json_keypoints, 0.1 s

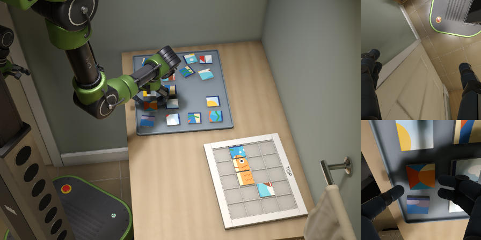R 397 -208 836, 0 0 -100, 56 -83 0, 51, tips 0 -34 131, 12 34 133, -12 33 132. L 156 226 914, 21 1 -98, -98 -5 -21, 126, tips 0 75 145, 12 -74 147, -12 -74 147. Base. Camera -559 -908 2253, 53 31 -79, 51 -86 0
{"right": {"points": [396.4, -207.6, 956.2, 376.8, -178.6, 836.1, 416.6, -236.8, 836.3], "thumb": [0.0, -34.2, 131.2], "index": [11.5, 33.6, 132.6], "middle": [-11.5, 33.3, 132.4]}, "left": {"points": [131.4, 224.4, 1031.7, 85.1, 222.2, 899.1, 227.8, 229.6, 929.7], "thumb": [0.0, 75.2, 145.4], "index": [11.5, -74.1, 146.5], "middle": [-11.5, -74.1, 146.5]}, "base": [0.0, 0.0, 0.000]}

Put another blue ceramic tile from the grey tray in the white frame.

{"right": {"points": [398.7, -208.9, 953.8, 379.0, -179.7, 833.7, 419.2, -238.3, 833.9], "thumb": [0.0, -34.4, 131.2], "index": [11.5, 33.9, 132.7], "middle": [-11.5, 33.9, 132.9]}, "left": {"points": [131.5, 224.5, 1031.7, 85.1, 222.3, 899.1, 227.8, 229.7, 929.6]}}
